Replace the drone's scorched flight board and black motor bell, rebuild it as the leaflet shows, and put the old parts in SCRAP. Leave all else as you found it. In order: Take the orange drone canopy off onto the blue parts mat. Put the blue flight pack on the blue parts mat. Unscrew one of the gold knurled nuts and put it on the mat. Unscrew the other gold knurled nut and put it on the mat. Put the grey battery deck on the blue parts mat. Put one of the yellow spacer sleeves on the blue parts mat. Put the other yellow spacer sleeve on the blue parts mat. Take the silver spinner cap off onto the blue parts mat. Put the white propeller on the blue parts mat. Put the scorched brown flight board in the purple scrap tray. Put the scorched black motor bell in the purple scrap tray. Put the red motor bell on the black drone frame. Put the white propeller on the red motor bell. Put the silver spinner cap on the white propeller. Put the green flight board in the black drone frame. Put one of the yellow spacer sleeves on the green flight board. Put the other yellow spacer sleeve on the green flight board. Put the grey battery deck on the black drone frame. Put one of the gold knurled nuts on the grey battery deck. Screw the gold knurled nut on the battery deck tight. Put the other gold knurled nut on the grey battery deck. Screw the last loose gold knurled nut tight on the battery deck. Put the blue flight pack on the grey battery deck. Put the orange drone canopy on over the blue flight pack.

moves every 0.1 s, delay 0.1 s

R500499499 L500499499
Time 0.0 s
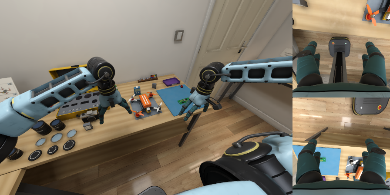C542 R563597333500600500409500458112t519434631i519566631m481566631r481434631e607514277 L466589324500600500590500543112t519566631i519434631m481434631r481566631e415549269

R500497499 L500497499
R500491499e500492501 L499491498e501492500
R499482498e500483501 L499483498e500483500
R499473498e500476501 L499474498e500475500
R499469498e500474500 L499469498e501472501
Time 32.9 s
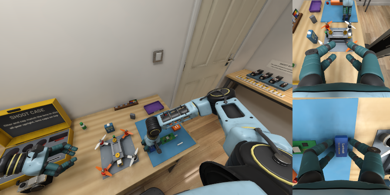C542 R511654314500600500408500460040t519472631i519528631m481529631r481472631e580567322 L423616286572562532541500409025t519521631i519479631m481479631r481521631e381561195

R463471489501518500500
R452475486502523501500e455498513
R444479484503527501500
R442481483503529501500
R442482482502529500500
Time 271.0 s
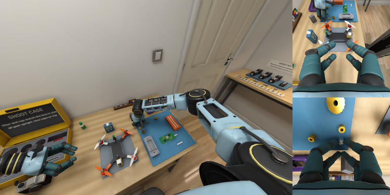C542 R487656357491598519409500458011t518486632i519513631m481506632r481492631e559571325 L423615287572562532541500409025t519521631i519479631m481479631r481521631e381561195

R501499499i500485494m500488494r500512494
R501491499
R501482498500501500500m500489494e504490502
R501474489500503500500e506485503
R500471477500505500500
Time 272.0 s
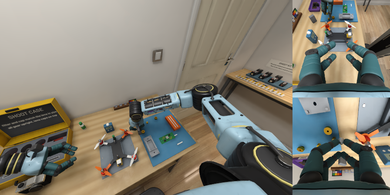C542 R487642338493598521404500471008t518488631i519512631m481505630r481494630e563565326 L423615287572562532541500409025t519521631i519479631m481479631r481521631e381561195

R499487438499514500500e487502501
R499487439499513500500e482502501
R499488441499512500500e479502501
R499493447499510500500
R500499456500507500500
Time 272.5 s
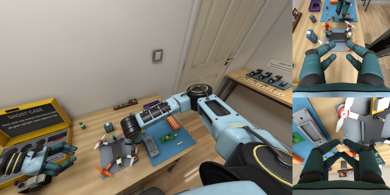C541 R486636312497598521400499490008t518488631i519512631m481505630r481494630e558566327 L423615287572562532541500409025t519521631i519479631m481479631r481521631e381561195

R501507471500505500500
R501511484
R501510494499501500500
hold
hold
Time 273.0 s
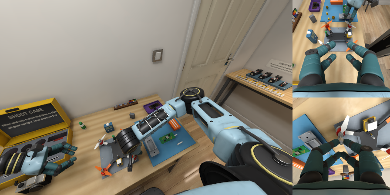C541 R486639303499598522400500496008t518488631i519512631m481505630r481494630e552570326 L423615287572562532541500409025t519521631i519479631m481479631r481521631e381561195

hold
hold
R502503498
R502507498
R502510498
R501510499
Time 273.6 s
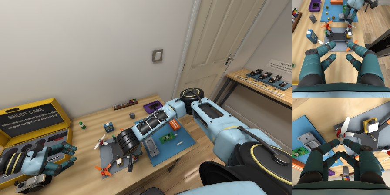C541 R486641302499598521400500496008t518488631i519512631m481505630r481494630e552571326 L423615287572562532541500409025t519521631i519479631m481479631r481521631e381561195

R501507499
hold
hold
hold
Rt500507497i500489495m500492496r500508496
R501500500500501500500t500502499i500496499m500497499r500503499
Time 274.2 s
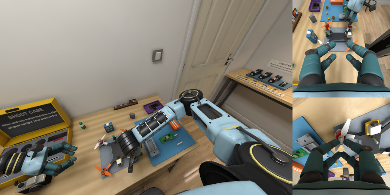C541 R486643302499598521400500496008t518488631i519512631m481505630r481494630e552572325 L423615287572562532541500409025t519521631i519479631m481479631r481521631e381561195

Rt500499500i500501500m500501500r500499500
R501499499500500500500t500497500i500503500m500503500r500497500
R502496499t500495500i500505500m500505500r500495500
R502491500t500493499i500507499m500510500r500491500
R502489500t500497499i500503499m500510500
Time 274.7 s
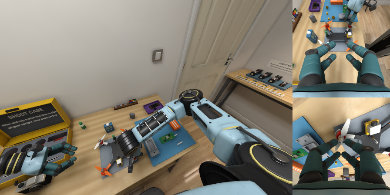C541 R486643302499598521400500496016t518484631i519516632m481509631r481490631e552572325 L423615287572562532541500409025t519521631i519479631m481479631r481521631e381561195

R501489500t500499500r500494500
R501492500i500499500m500504500
Rr500498500
Rt500501500
R501500499
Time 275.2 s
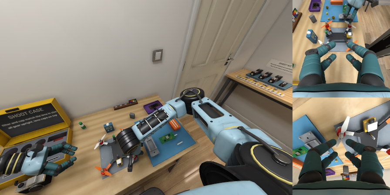C541 R486639302499598521400500496020t518482631i519518631m481518631r481482631e553570326 L423615287572562532541500409025t519521631i519479631m481479631r481521631e381561195

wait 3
Rt500505500i500495500m500496500r500504500
R501500500500501500500
Rt500505500i500495500m500496500r500504500
R501500499500500500500t500505500i500495500m500496500r500504500
R502500499499499500500t500505500i500495500m500496500r500504500
R502502499t500505500i500495500m500496500r500504500
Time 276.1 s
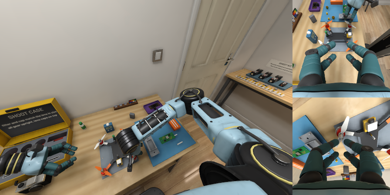C541 R486639302499598521400500497009t518488631i519513631m481514631r481486631e552570326 L423615287572562532541500409025t519521631i519479631m481479631r481521631e381561195

R502505499t500505500i500495500m500496500r500504500
R501508499t500505500i500495500m500496500r500504500
R501509499i500496500m500496500r500504500
R501510500t500500499i500499500m500496500r500504500
R501512500t500502499i500498499m500499500r500501500
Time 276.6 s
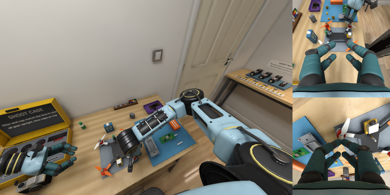C541 R486641302499598520400500496000t518494631i519507631m481508631r481492631e552571326 L423615287572562532541500409025t519521631i519479631m481479631r481521631e381561195

R501514501t500506498i500491496m500493497r500507497
R502513501
R502512501t501507498
R502507501r500506497
R501501501
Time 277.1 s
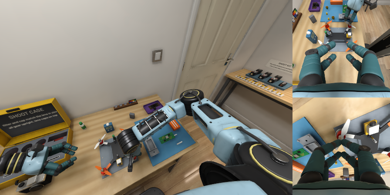C541 R485642302499598519400500496000t518494630i519507630m481506630r481494631e552572326 L423615287572562532541500409025t519521631i519479631m481479631r481521631e380562196

R501496501
R501493501
R501493500
hold
Rt500506497i500491496m500493496r500507496
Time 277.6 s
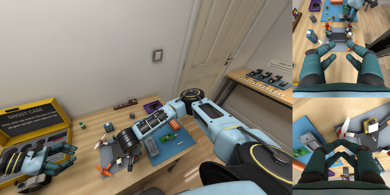C542 R486640302499598520400500496000t519496631i519505630m481506630r481494630e553571325 L423615287572562532541500409025t519521631i519479631m481479631r481521631e381561195

R502499499t500507497i500490496m500491496r500509496
Rt500508496i500488494m500490495r500510495
hold
Rt500503498i500493496m500495497r500505497
R501500500500501500500t500494500i500504499m500505500r500495500
Rt500488500i500512500m500512501r500488501
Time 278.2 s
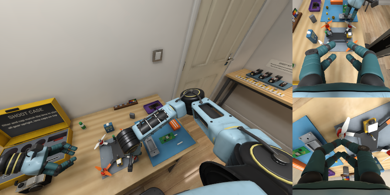C541 R486640302499598520400500496000t519494631i519506631m481506630r481494630e553571326 L423615287572562532541500409025t519521631i519479631m481479631r481521631e381561195

R501500499500500500500t500488500m500512501
R501505499r500491501
R501510500
R501513500i500502500
R501512500e498502499
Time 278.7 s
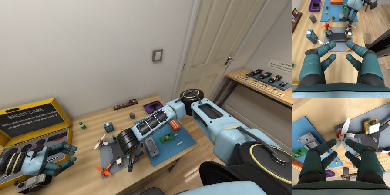C541 R486642302500598520400500496020t519482631i519518631m481518631r481482631e553572325 L423615287572562532541500409025t519521631i519479631m481479631r481521631e381561195

R501508500
R502504500
hold
hold
R501500499
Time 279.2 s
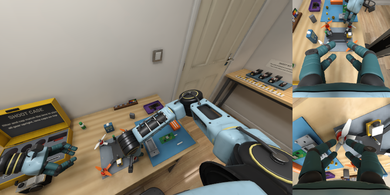C541 R486645302499598520400500496021t519481631i519518631m481518631r481481631e552573325 L423615287572562532541500409025t519521631i519479631m481479631r481521631e381562195

Rt500504500i500496500m500495500r500505500
hold
Rt500504500i500496500r500505500
Rt500504500i500496500m500495500r500505500
Rt500504500i500496500m500495500r500505500
Rt500504500i500501500r500505500
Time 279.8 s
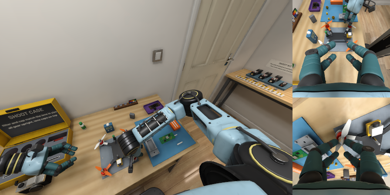C541 R486645302499598520400500496012t519486631i519515631m481513631r481487631e552573325 L423615287572562532541500409025t519521631i519479631m481479631r481521631e381562195

Rt500499500i500501500m500495500r500505500
Rm500495500r500505500
Rm500495500r500505500
Rt500503499i500496499m500498499r500503499
Rt500508497i500488496m500491495r500510495
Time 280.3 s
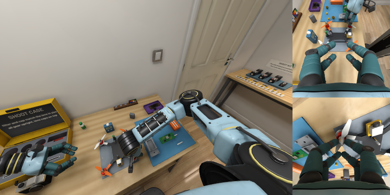C541 R486645302499598520400500496013t519486631i519515631m481507631r481493632e552573325 L423615287572562532541500409025t519521631i519479631m481479631r481521631e381562195

Rt500513495i500482492m500484491r500516491
Rt500513495i500481491m500482490r500518490
R501499500m500483491
R501498500
R501497500
R501497499
R501497499
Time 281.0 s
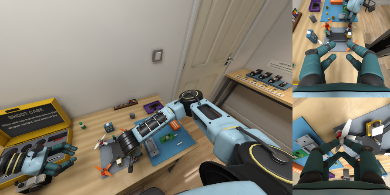C541 R486645302499598520400500496007t519489630i519513631m481506630r481495630e552573325 L423615287572562532541500409025t519521631i519479631m481479631r481521631e381562195

hold
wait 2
R502500499
R502501499
R502502499
R501502500
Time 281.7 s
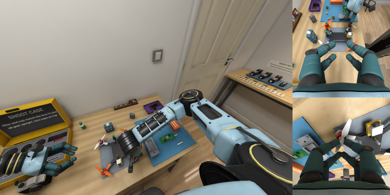C541 R486645302499598520400500496007t519489630i519513631m481506630r481495630e552572325 L423615287572562532541500409025t519521631i519479631m481479631r481521631e381562195

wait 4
Rt500506498i500490496m500491496r500509496
Rt499500500i500501500m500499500r500499500
Rt500498500i500502500m500502500r500498500
Rt500496500i500504500m500504500r500496500
Rt500491500i500508500m500512500r500488500
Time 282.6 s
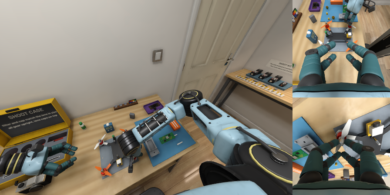C541 R486645302499598520400500496012t519487631i519515631m481507631r481493631e552573325 L423615287572562532541500409025t519521631i519479631m481479631r481521631e381562195

R501499499t500491500i500508500
R502494499t500496500i500503500m500509500
R502488499m500505500r500495500
R502484500
R501484500
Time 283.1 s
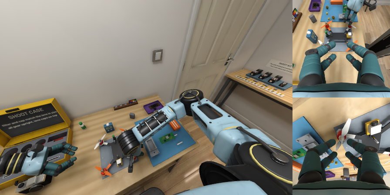C541 R486643302499598520400500496025t519480631i519521631m481519631r481481631e552572325 L423615287572562532541500409025t519521631i519479631m481479631r481521631e381562195

R501489500
hold
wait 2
Rt500499500m500501500
Rt500493502i500506502m500507502r500493502
R501499499t500478504i500521504m500522504r500478504
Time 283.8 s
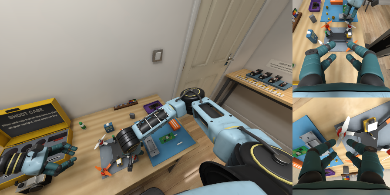C541 R486639302499598520400500496024t519480631i519520631m481520631r481480631e553570326 L423615287572562532541500409025t519521631i519479631m481479631r481521631e381562195

Rt500464502i500536502m500536502r500463502
Rt500462498i500539498m500539498r500461498
Rt500474496i500529496m500529496r500471496
Rt500487497m500516497
hold
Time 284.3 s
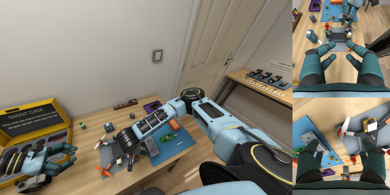C541 R486639302499598520400500496109t519437632i519561632m481562632r481438632e553570326 L423615287572562532541500409025t519521631i519479631m481479631r481521631e381562195

hold
R510502504500503500500t500506500i500494500m500494500r500506500
R520504509499508500500t500512500i500488500m500488500r500512500
R535506516498517500500t500512500i500488500r500512500
R546508522498525500500t500511500i500489500m500489500r500511500
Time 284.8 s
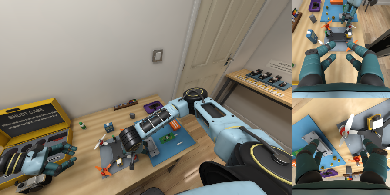C541 R490640304500598519400500502099t519443631i519558631m481558632r481442632e556570326 L423615287572562532541500409025t519521631i519479631m481479631r481521631e381562195

R555509526497533501500t500511500i500489500m500489500r500511500e556496491
R558510528496539501500t500512495i500488495m500489498r500511497e559493487
R559511528496543502500t500511490i500489491m500489493r500511492
R559511529496545502500t500517482i500485484m500488486r500513485
R559511528497544502500t500511490i500489491m500487489r500512490
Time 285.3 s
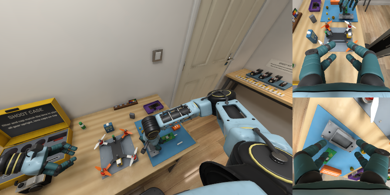C541 R513644315507599512416500554064t519461625i519541626m481542628r481458627e579568321 L423615287572562532541500409025t519521631i519479631m481479631r481521631e381561195

R558510527497541503500t500509499i500483496m500482496r500517496
R552511525498533503500t500501498i500497495m500497495r500503495
R544513521499526502500t500501496i500498494m500499494r500502494
R530514515500517501500m500503494
R519513508500511500500t500501498i500498498m500499498r500502498
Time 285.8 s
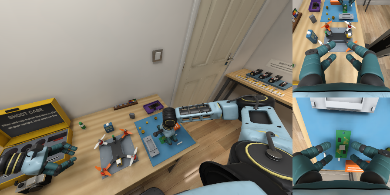C541 R536649327507600504455500589042t519471615i519529615m481530617r481470616e600565309 L423615287572562532541500409025t519521631i519479631m481479631r481521631e380562195

R509509503t500514493i500480490m500479491r500520491
Rt500500499i500500499m500498497r500501498
Rm500502498r500497499
hold
hold
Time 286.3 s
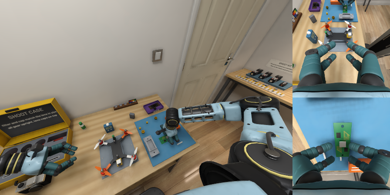C541 R539653328507600503461500592036t519473612i519525612m481525612r481475612e602565307 L423615287572562532541500409025t519521631i519479631m481479631r481521631e381562195

hold
R500499500
R499502500
R497508501500500501500
R497515501
R498519501
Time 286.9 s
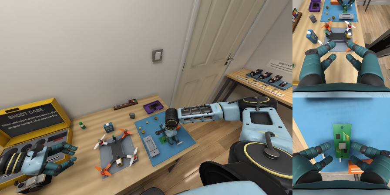C541 R539654328507600503461500592041t519472613i519528613m481528613r481472613e601565308 L423615287572562532541500409025t519521631i519479631m481479631r481521631e381562195

R499519500
R500516499
R500511499
hold
hold
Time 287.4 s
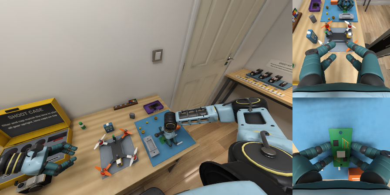C541 R538661329506600503461500592040t519472612i519528613m481528613r481472613e599568309 L423615287572562532541500409025t519521631i519479631m481479631r481521631e381561195

hold
Rt500503497i500497497m500497497r500503497
hold
Rr500500499
Rt500499501i500497498m500501501r500499501
R501500500i500496499
Ri500496499
Ri500495500
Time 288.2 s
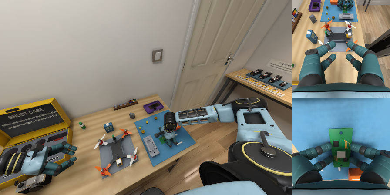C541 R538661329506600503461500592034t519473611i519523609m481527612r481472612e598568310 L423615287572562532541500409025t519521631i519479631m481479631r481521631e381562195

Ri500499500m500499500r500501500
Rt500503498i500497498m500496498r500504498
Rt500504498i500496497m500494497r500506497
Rm500495498r500505498
hold
Rt500504498i500492497m500496498r500504498
Ri500491497r500505498
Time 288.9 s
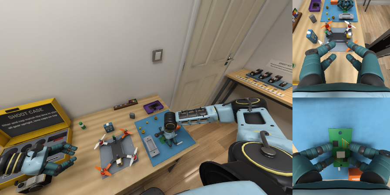C541 R538661329506600503461500592031t519475610i519523609m481523610r481476610e599568310 L423615287572562532541500409025t519521631i519479631m481479631r481521631e381562195

Rt500505497i500490496m500496497r500505497
Ri500489495m500495497r500506497
R501499499
R501492499500499500500
R499484499500498500500
R491476497500494500500e500490503
